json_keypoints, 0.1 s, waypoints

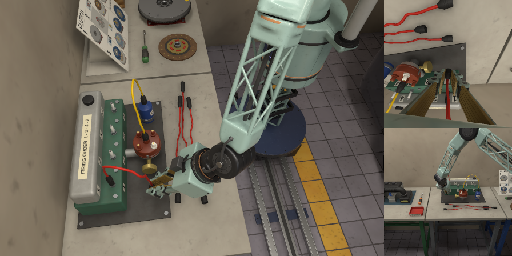R 799 462 120, 55 -29 -78, 51 86 3, 20. Base. Camera 809 826 991, -19 -51 -84, -94 34 0
{"arm": {"points": [733.0, 497.2, 214.3, 788.6, 444.7, 119.7, 809.1, 479.5, 121.0]}, "base": [0.0, 0.0, 0.000]}

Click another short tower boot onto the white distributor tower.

{"arm": {"points": [688.9, 363.6, 271.7, 751.3, 319.2, 178.7, 760.8, 337.1, 178.7]}, "base": [-0.4, 0.5, -0.001]}
